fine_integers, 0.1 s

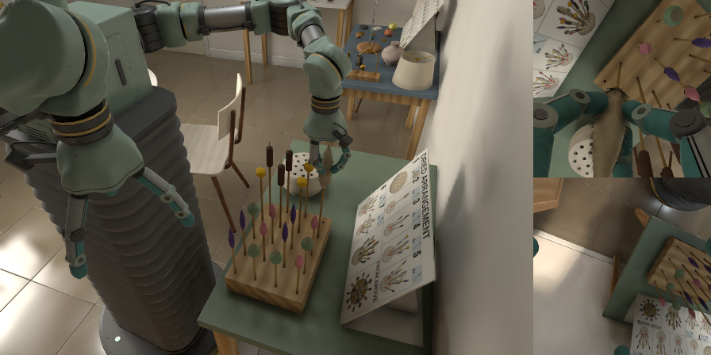R 431 -283 498, 0 0 -100, 0 100 0, 142, tips 0 -82 147, 71 41 147, -71 41 147. L 569 148 315, 7 -8 -99, -23 -97 6, 18, tips 0 8 146, 20 -10 146, -18 -10 145. Base. Camera 761 -485 862, -36 66 -66, 89 45 -4
43115,-28266,49816,-33,-31380,-18,14210,0,-8183,14668,7070,4080,14674,-7069,4081,14674,56927,14841,31495,30501,-3519,1245,1762,0,814,14578,1960,-1041,14596,-1766,-958,14497,0,0,0

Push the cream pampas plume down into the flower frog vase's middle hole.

43094,-28228,49831,-35,-31381,-17,14210,0,-8180,14669,7068,4079,14675,-7068,4079,14675,56924,14882,33267,30500,-3511,1248,0,0,-186,13978,560,-241,13896,-666,-358,13997,-3,6,0
